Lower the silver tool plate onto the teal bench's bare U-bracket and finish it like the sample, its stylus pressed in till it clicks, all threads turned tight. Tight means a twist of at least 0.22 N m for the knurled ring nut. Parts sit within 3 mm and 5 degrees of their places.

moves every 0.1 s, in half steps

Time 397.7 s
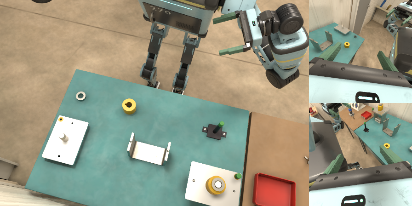C567 R473659430567555450437507423110e388689460 L554667386407535493489492599110e636718384

hold
B503501506
B509504520
B517507538
B523511552
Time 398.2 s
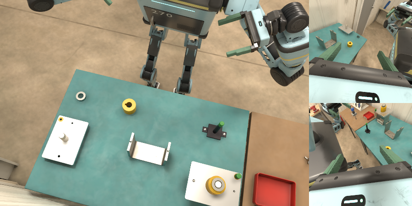C567 R477659421570555455443506418110e389689448 L561667384407535486482492598110e641718386

B526512559
B526512558
B522510549
B515507533
B506503514
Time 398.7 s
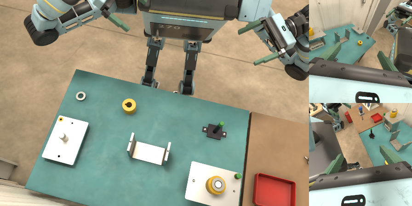C567 R490660398577555468458507410110e399689408 L579667376411535470465491593110e658718395

hold
hold
hold
hold
hold
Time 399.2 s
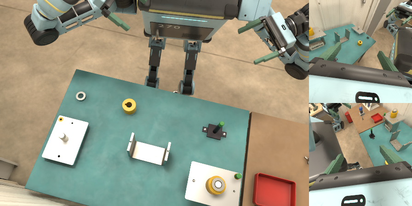C567 R489659400577555468457507410110e399689408 L578667377411535470466492593110e658718395

hold
hold
R488510488500500500460
R475524471500502502460
R459538455502504504460
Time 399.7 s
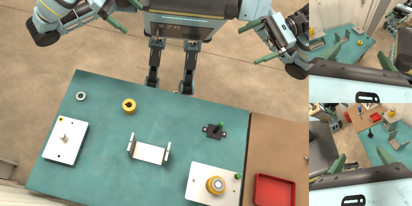C567 R486663396576555467457506410086e399694410 L578667377411535470465492593110e658718395

R445546445504504506460
R437554437504506508469
R433556431504508510500
R431558430506510512500
R429558430506510512500e493528538
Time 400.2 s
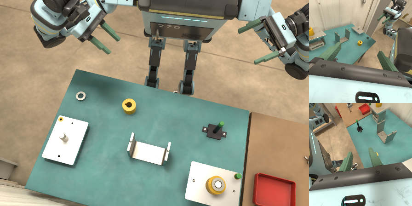C567 R468677379570563465451507413048e399709418 L578667377411535470465492593110e658718395

R428558428506510512500e487512544
R427556430504508512500e491508534
R429556430504508512500e489496532
R430558428506510512500e485486530
R428558428506510514500
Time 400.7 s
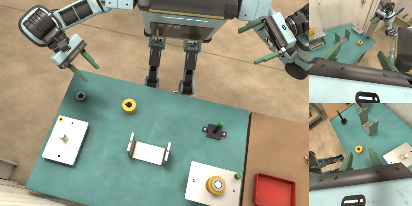C567 R449692360560571464444506417048e396710428 L578667377411535470465492593110e658718395

R429558430504510512500
R431558430504510512500
R431560430504510512500
R431560430504508512500
R433562431504508512500
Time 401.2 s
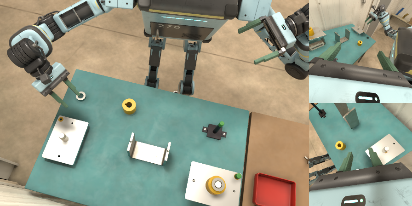C567 R431708342550578464438503422048e397710425 L578667377411535470465492593110e658718395

R435564431506510512500
R437564433506510512500
R443564435504508512500
R451564441502508510500
R467558451502506508500
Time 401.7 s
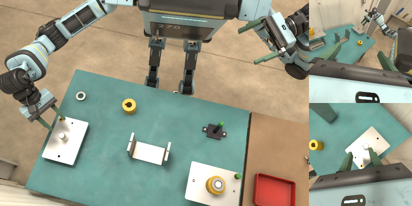C567 R416726326540584464432501426048e401711416 L578667377411535470465492593110e658718395

R481550462502504506500
R493536474
R500526486
R502514496
hold
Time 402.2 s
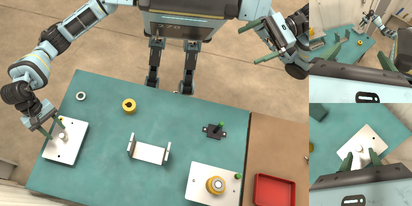C567 R415733321538585464432500427048e403713413 L578667377411535470465492593110e658718395

hold
hold
R508516494
R516534490
R520546486e516526496
R518548486
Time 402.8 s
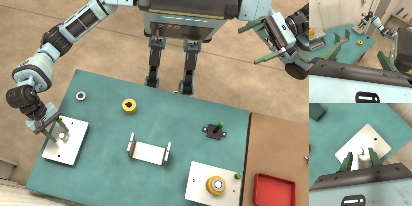C567 R417739320538585464431500427048e405716412 L578667377411535470465492593110e658718395

R516542488
R508526492
R504512498
R502504500
hold
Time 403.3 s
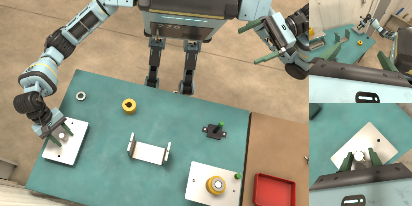C567 R420746318538585464431500427048e407719412 L578667377411535470465492593110e658718395

hold
R500500500500500500460
R500500500500500500460
R500500500500500500460
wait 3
R500490500
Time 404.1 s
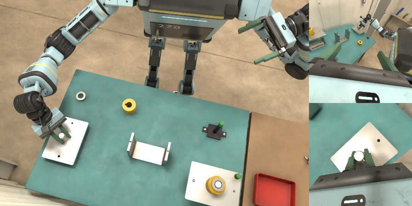C567 R420746318538585464431500427024e407719412 L578667377411535470465492593110e658718395

R500470500500502500500
R508442498500508500500
R520418494498518500500
R530412495498528500500
R538420495498534500500
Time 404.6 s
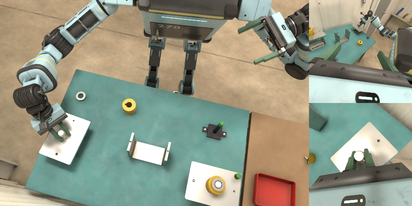C567 R423732317533585460423500437024e406715410 L578667377411535470465492593110e658718395

R546430493498536500500e510496482
R554438491500536498500e517498472
R558442489500536498500
R562448491500538498500
R566452491498538498500
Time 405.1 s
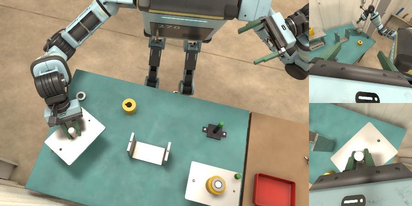C567 R437717314517585451406500467024e410714403 L578667377411535470466492593110e658718395

R568458491500538500500
R570462492500536500500
R570464492500536500500e533472455
R572468492500538498500e527456457
R572470492498536498500e529450455
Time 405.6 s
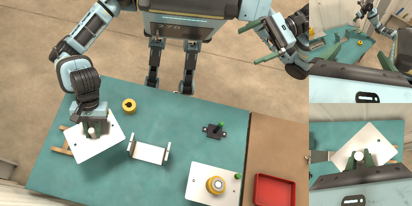C567 R456708312499585448400500503024e419707390 L578667377411535470465492593110e658718395

R574476494500536500500e537450455
R576478494500536500500e545448453
R578480494498536498500e551446453
R576490494500536498500e555448457
R576490494500538500500e563446459
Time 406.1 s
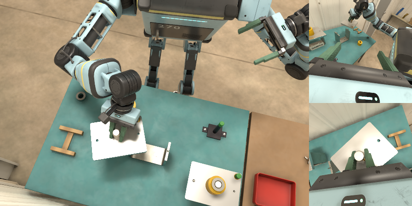C567 R476704309481585451407501536024e432694377 L578667377411535470466492593110e658718395

R576494496500538500500e571446462
R576504496500536500500e573452468
R570508496498534500500e569454475
R562516495500528500500e564462481
R554526497500520500500e552470487
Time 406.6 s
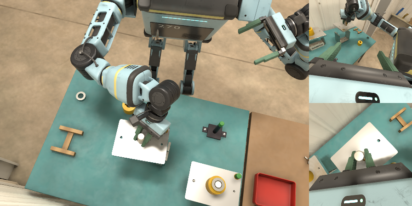C567 R494707307466585460424500564024e450682369 L578667377411535470465492593110e658718395

R538528499500512500500e534478493
R518524500e512488498
R504512500e498494502
Re496498502
hold
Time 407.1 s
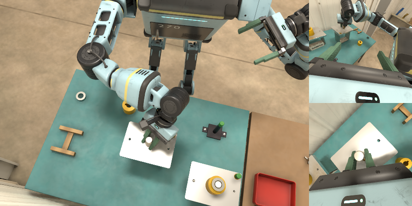C567 R499713307464585462427500568024e455679368 L578667377411535470465492593110e658718395

hold
hold
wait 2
R500494502498502500500
hold
R502494504500500500500
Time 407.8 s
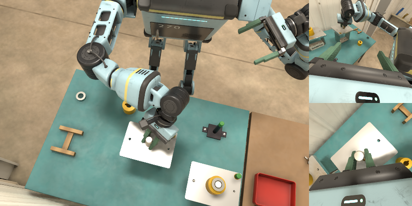C567 R499713307464585461428501569024e454679368 L578667377411535470465492593110e658718395

hold
hold
R500498500
R502502500498500502500e500492500
R502504500e500488500
R502504500e498488502
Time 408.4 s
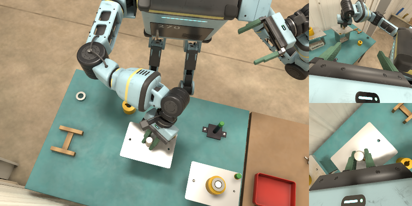C567 R499714307464585461427500569024e454678368 L578667377411535470466492593110e658718395

R500504500e498492502
R500506502e500498500
R500508502e502502498
R502508502e500504500
R500508500e498504500
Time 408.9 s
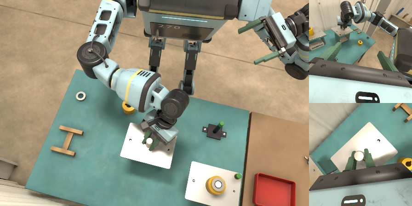C567 R500717307464585461427500569024e454678368 L578667377411535470466492593110e658718395

R500506500
R500508500
R500506500
R500506500
hold
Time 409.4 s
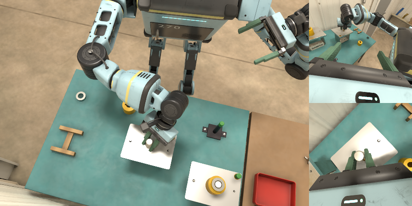C567 R499720307463585461427500569024e454680368 L578667377411535470465492593110e658718395

hold
hold
R500496500500500500500
hold
hold
hold
R500496502
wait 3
R500500500500500500540
R500500500500500500540
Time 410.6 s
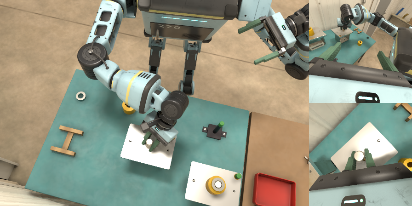C567 R499720307463584461427500569032e454679368 L578667377411535470465492593110e658718395

R502502500500500500540
R502502500500500500534
hold
hold
R500498502
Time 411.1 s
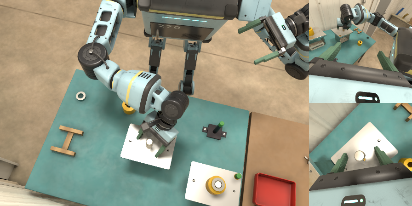C567 R500720307463584461427500569080e454680368 L578667377411535470465492593110e658718395

R504484506e498480502
R508464510500498500500e498460504
R512446520498488500500e490454506
R511440528496478498500e474450511
R503450534496468498500e452456519
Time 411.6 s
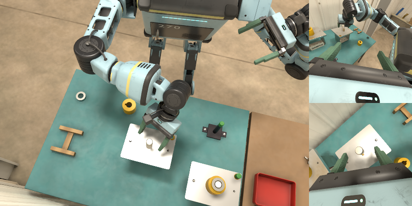C567 R502710311467584457422501562080e452670370 L579667377411535470466492593110e658718395

R493466536496464500500e441466523
R487486540496462500500e433488525
R483496540496462500500
R479502540496462498500
R479510540496462498500
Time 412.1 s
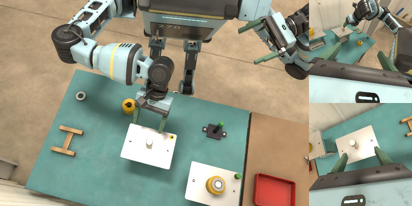C567 R498706321485582445405504532080e434667377 L578667377411535470466492593110e658718395

R479514538496462500500
R477518536496462500500e435532537
R477522536496462500500
R477524536496462498500
R477524534494462498500
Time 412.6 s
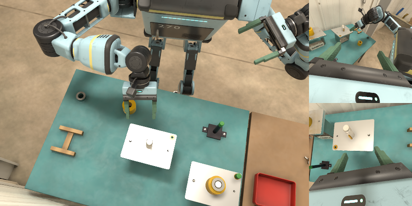C567 R493711331506580440400505496080e416675388 L578667377411535470466492593110e658718395

R477526534494462500500
R477528536496462500500
R477528534496462500500
R477530534496462500500
R477530534496462498500e454512569
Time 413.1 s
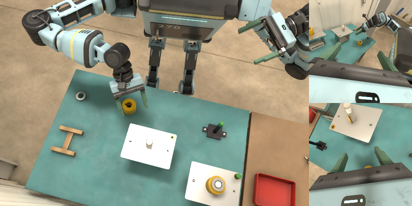C567 R487718341528577443408504461080e401682404 L578667377411535470466492593110e658718395

R479530532496462498500
R479532532494462500500
R479534534494462500500
R477534534496462500500
R477534532496460500500
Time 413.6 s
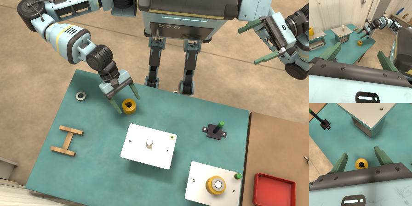C567 R481727350547574453427503432080e393685421 L578667377411535470466492593110e658718395

R479536532496462500500
R481536530496464500500
R481536528496466500500
R483536524496470500500
R488536522496476500500
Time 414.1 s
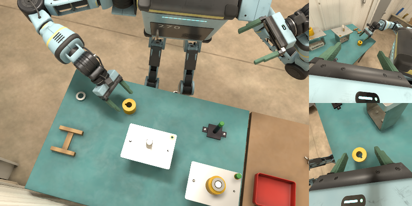C567 R477735357560573466450501413080e390687431 L578667377411535470466492593110e658718395

R494534514498486500500
R500526506500494500500
R502514500
hold
hold
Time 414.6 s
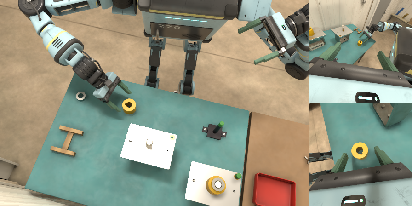C567 R476742359563572471459500409080e390689431 L578667377411535470465492593110e658718395

hold
R510516498
R520536496500502500500
R526548495500504500500e511512468
R528550493
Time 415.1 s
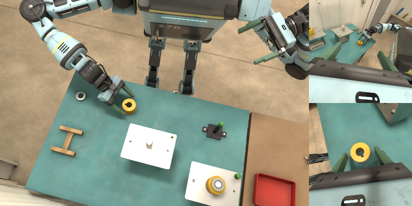C567 R480749358563572470457500410080e391690427 L578667377411535470465492593110e658718395

R522540492
R514528494
R506514498
R502504500
hold
hold
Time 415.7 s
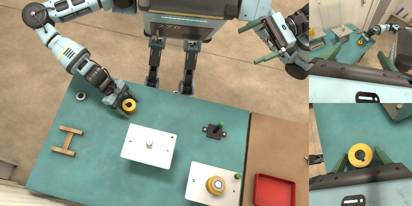C567 R483755357562572470457500410080e393693423 L578667377411535470465492593110e658718395

R500500500500500500460
R500500500500500500460
R500500500500500500460
R500500500500500500460
R500500500500500500490
R500500500500500500490
R500490500500502500490
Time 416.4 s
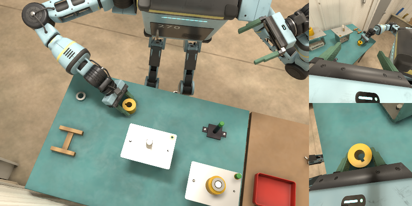C567 R483755357563572470457500410058e393693423 L578667377411535470465492593110e658718395

R500472498
R502452494500510500500
R504440490500522500500
R508436486500532500500
R510436480500536500500
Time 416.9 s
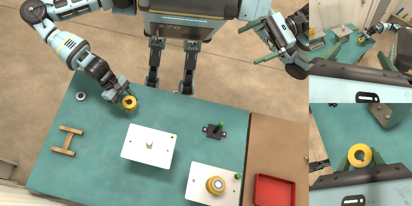C567 R483743355557572461444500417058e392690424 L578667377411535470466492593110e658718395

R515440474500536498500
R517440470500536498500
R519438468500538500500
R521438466500538500500e527482441
R523440464500538498500e533478435
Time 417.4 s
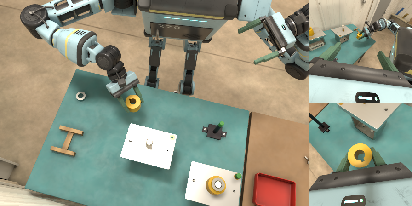C567 R488727347541572444419500441058e396687413 L578667377411535470465492593110e658718395

R525440463500538498500e538476431
R525444461500538500500
R523444458500538500500
R523448460500536500500
R523452460500536500500
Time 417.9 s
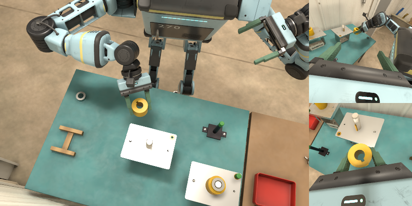C567 R494712337519572434404500472058e409681394 L578667377411535470465492593110e658718395

R521456458500538500500
R519460458500538500500
R517466458500538500500e565468453
R515470456500536500500
R511474456498536500500
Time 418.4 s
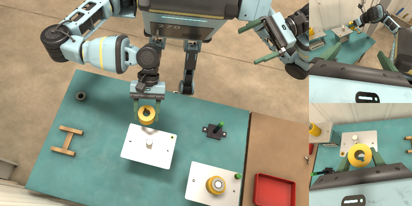C567 R498702325495572431400500506058e427673380 L578667377411535470465492593110e658718395

R509480458500536500500
R507482458500538500500
R505488458500538500500
R505494460500534500500e558484479
R501500464500532500500e548474487
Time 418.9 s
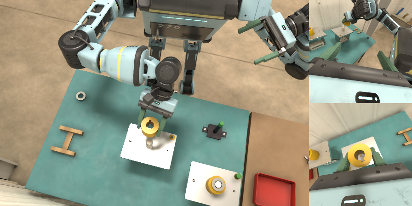C567 R500699314474572436407500537058e443669373 L578667377411535470465492593110e658718395

R499506466498528500500e544480489
R497514466498524500500e536494491
R497520474500516500500
R496520486
R498518496
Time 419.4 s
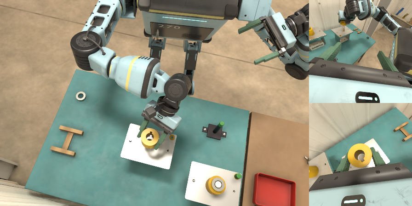C567 R499702306461572443417500556058e451668370 L578667377411535470465492593110e658718395

hold
hold
hold
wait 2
R500502500
R498506500
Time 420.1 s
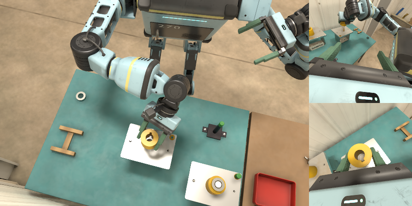C567 R499704306462572443417500556058e451669370 L578667377411535470465492593110e658718395

R498510500
R500510500
R500512500
R500512500502500498500
R498510498504500498500
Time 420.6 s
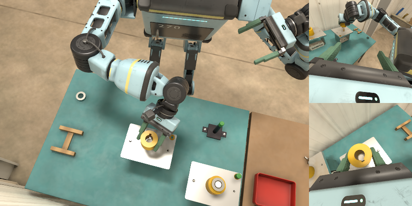C567 R499707306462573443417500556058e450671370 L578667377411535470465492593110e658718395

R498510498506500496500
R498510498
R498512498
R498510498
R498512498498500502500
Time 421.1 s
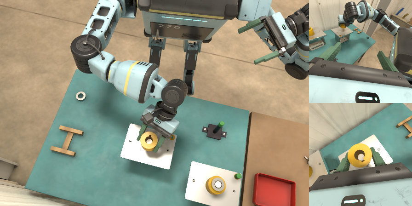C567 R499710306463575445417500555058e450672370 L578667377411535470465492593110e658718395

R498512500496500502500
R498512500496500504500
R498510500496500504500
R498510500
R498510500498500502500
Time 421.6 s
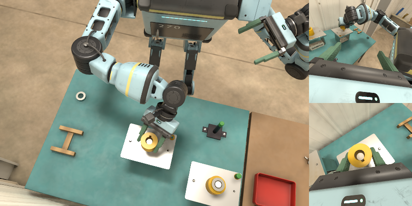C567 R499712306462573443417500555058e450674370 L578667377411535470465492593110e658718395

R498510500
R498512500
R498512500
R498512500
R498512500
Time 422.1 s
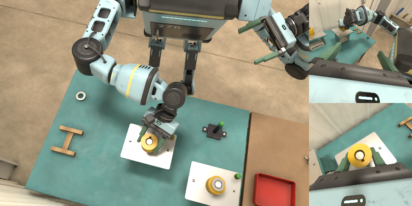C567 R499716306462572442417500555058e450675370 L578667377411535470465492593110e658718395

R498512500
R498512500
R498512500
R498510500
R498510500
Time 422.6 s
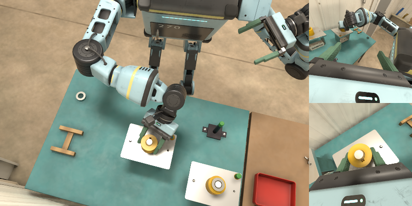C567 R499719306462572442417500555058e450677369 L578667377411535470465492593110e658718395

R498510500
R498510500
hold
hold
R500500500500500500500
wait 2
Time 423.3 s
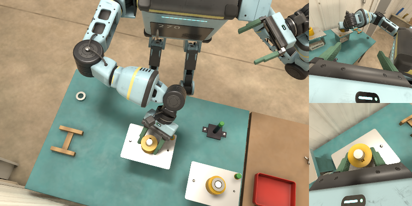C567 R499720306461572442417499555058e450678369 L578667377411535470466492593110e658718395

hold
hold
R500500500500500500510
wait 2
R500500500
R502494504500500498500
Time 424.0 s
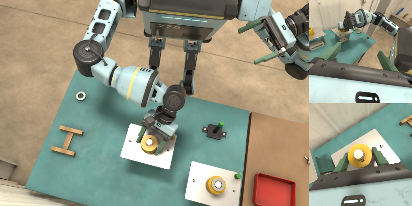C567 R499720306461572442417499555068e450678369 L578667377411535470465492593110e658718395

R506480510
R510458522502498498500
R513436536506494500500
R507428548510488500500e482436514
R491434558514482500500e465422523
